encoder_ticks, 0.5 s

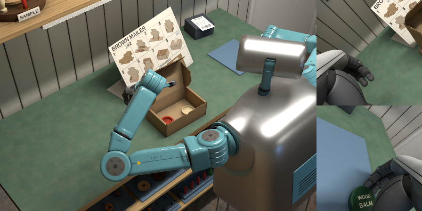R joints 66 74 -67 80 52 -51 56, 550 -577 805, 0 0 -100, 81 -59 0, 48, tips 15 11 125, 21 74 126, 4 74 125. L joints 88 64 -37 135 79 -108 60, 425 272 1073, -1 0 -100, -100 0 1, 50, tips 15 -15 125, 21 -79 126, 4 -79 125. Torso joints 226. Base. Camera -503 964 2197, 55 -47 -69, -65 -76 -1
2794,2890,1281,2960,2641,1466,2679,48,15,11,125,21,74,126,4,74,125,3046,2771,1624,3584,2946,819,2729,50,15,-15,125,21,-79,126,4,-79,125,226,0,0,2048

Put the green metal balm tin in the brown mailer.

2844,2929,1320,3038,2670,1366,2648,31,16,30,123,21,63,123,4,66,123,3045,2771,1624,3584,2945,820,2729,50,15,-14,125,21,-79,126,4,-79,125,226,0,0,2048
